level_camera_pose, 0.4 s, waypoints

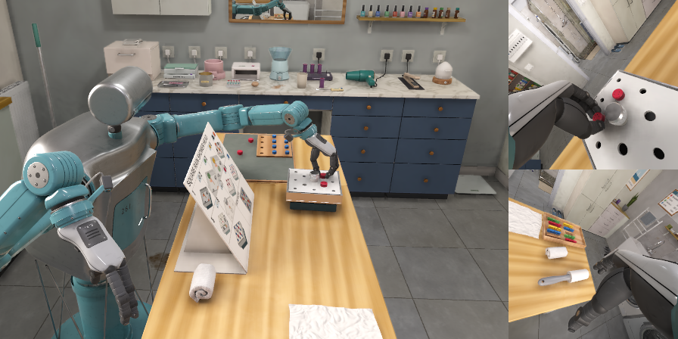R -232 516 573, 0 100 0, 71 0 -71, 96, tips 15 -12 123, 21 106 124, 4 106 125. L 238 669 1341, 2 100 -1, -95 2 30, 14, tips 16 -33 124, 24 -63 125, 7 -62 125. Base. Camera 1588, 0 44 90, 100 -1 0
R442629393500600500571500429096t500500500i500500500m500500500 L560667585502600499405502530014t500500500i500500500m500500500 B500500500

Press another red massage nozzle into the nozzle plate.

R443629393500600500571500429096 L560668585500600500405500530014t500501500i500499500m500499500
